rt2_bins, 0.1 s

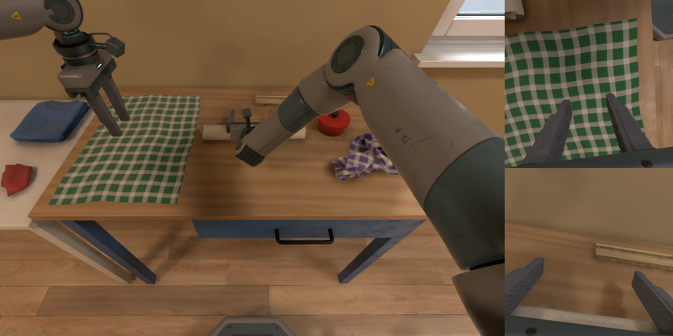R 823 4 875, 96 -1 -27, -1 -100 0, 126. L 598 340 1019, 0 0 -100, -100 0 0, 50. Base. Head 0 50. Camera 132 2 1409, 63 0 -77, 0 -100 0

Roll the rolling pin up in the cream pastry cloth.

0 133 128 127 128 128 128 3 128 128 128 128 128 128 156 128 128 128 128 128
